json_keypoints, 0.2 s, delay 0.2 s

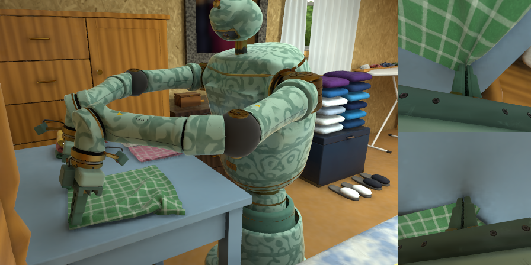R 697 -11 845, 28 0 -96, -14 -99 -4, 2. L 702 174 845, 29 1 -96, -8 100 -2, 3. Base. Camera 748 785 1204, -48 -83 -30, -86 50 -1
{"right": {"points": [662.7, -11.4, 960.1, 698.4, -0.4, 845.5, 695.4, -22.0, 844.6]}, "left": {"points": [667.0, 173.5, 959.4, 701.2, 185.6, 844.4, 703.1, 163.1, 844.8]}, "base": [0.0, 0.0, 0.000]}

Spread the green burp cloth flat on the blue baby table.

{"right": {"points": [663.6, -11.6, 986.8, 697.5, 14.9, 871.6, 694.3, -38.5, 870.8]}, "left": {"points": [666.6, 178.9, 988.5, 696.5, 206.5, 872.3, 704.0, 151.7, 874.3]}, "base": [0.2, 0.2, 0.000]}
